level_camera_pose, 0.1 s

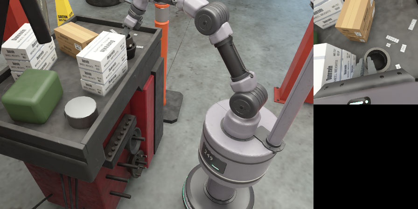R -162 622 1087, -47 88 1, 20 10 97, 14. Camera 1686, 1 69 72, 100 -1 0
R460655522453588501520510597014

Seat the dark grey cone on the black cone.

R460658522453588502521509597000
